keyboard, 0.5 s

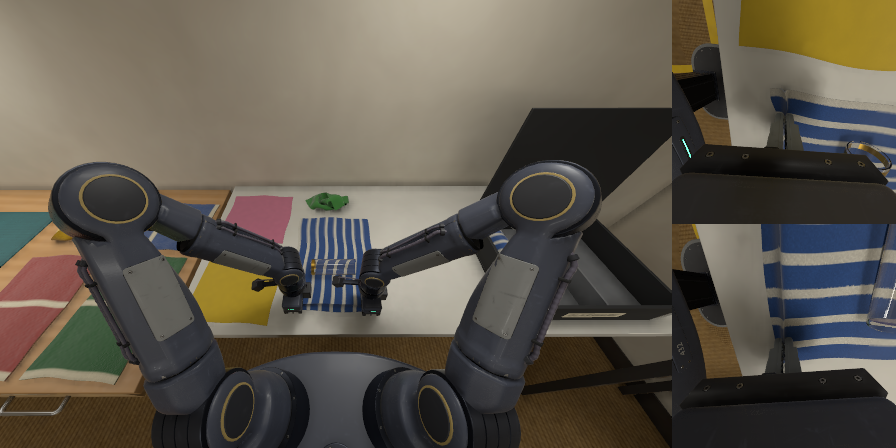R 91 673 260, 0 100 0, -1 0 100, 2. L -113 673 265, 0 100 0, -1 0 100, 3. Base. Head 0 49. Camera 687, 0 75 66, 100 0 0

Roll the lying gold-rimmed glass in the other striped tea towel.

R> a1 r14 w4 x2 L> r13 w2 z3
